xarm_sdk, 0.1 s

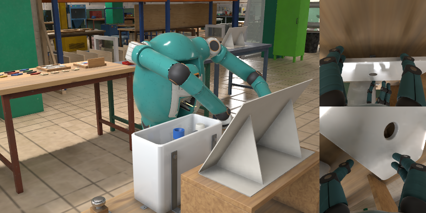R 477 51 78, 34 21 -92, 29 90 32, 90, tips 0 -54 145, 12 53 147, -12 52 147. L 423 233 60, 7 -38 -92, 99 10 3, 126, tips 0 75 145, 12 -74 147, -12 -74 147. Base. Camera 1471 -1036 774, -81 52 -29, 54 84 -2
right.set_servo_cartesian([477.3, 50.6, 78.4, 160.8, 14.3, 157.1])
right.set_gripper_position(604)
right.move_thumb(0.0, -54.1, 145.4)
right.move_index(11.5, 52.7, 146.6)
right.move_middle(-11.5, 52.5, 146.9)
left.set_servo_cartesian([423.0, 233.1, 59.7, 178.1, 22.3, 94.9])
left.set_gripper_position(850)
left.move_thumb(0.0, 75.1, 145.4)
left.move_index(11.5, -74.1, 146.5)
left.move_middle(-11.5, -74.1, 146.5)
base.move(0.0, 0.0, 0.0)

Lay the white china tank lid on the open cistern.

right.set_servo_cartesian([475.9, 56.2, 64.4, 160.6, 14.0, 157.3])
right.set_gripper_position(607)
right.move_thumb(0.0, -54.3, 145.4)
right.move_index(11.5, 53.1, 146.5)
right.move_middle(-11.5, 52.8, 146.9)
left.set_servo_cartesian([423.9, 228.5, 45.0, 177.9, 22.2, 94.9])
